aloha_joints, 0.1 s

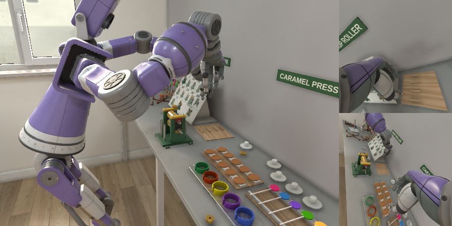R joints 85 82 -33 106 105 -85 -14, 422 -348 394, 1 -1 -100, 76 64 0, 37, tips 15 21 124, 23 73 125, 6 73 125, -10 40 66. L joints 125 14 -121 70 74 -63 87, 659 91 219, 0 0 -100, -92 -40 0, 34, tips 15 -22 124, 24 -71 126, 6 -71 125, -10 -40 66. Torso joints 472. Base. Camera 25 -1029 592, 33 88 -35, 94 -35 1
[2.182, 0.252, -2.114, 1.222, 1.288, -1.103, 1.527, 0.35, 0.015, -0.022, 0.124, 0.024, -0.071, 0.126, 0.006, -0.071, 0.125, -0.010, -0.040, 0.066, 1.486, 1.427, -0.573, 1.848, 1.833, -1.491, -0.246, 0.39, 0.015, 0.021, 0.124, 0.023, 0.073, 0.125, 0.006, 0.073, 0.125, -0.010, 0.040, 0.066, 0.472, 0.000, 0.000, 0.000]

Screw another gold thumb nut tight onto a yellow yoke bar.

[2.181, 0.249, -2.114, 1.218, 1.289, -1.103, 1.525, 0.35, 0.015, -0.023, 0.124, 0.024, -0.071, 0.126, 0.006, -0.071, 0.125, -0.010, -0.040, 0.065, 1.485, 1.426, -0.573, 1.845, 1.834, -1.491, -0.248, 0.39, 0.015, 0.021, 0.124, 0.023, 0.073, 0.125, 0.006, 0.074, 0.125, -0.010, 0.040, 0.066, 0.472, 0.003, -0.018, 0.000]
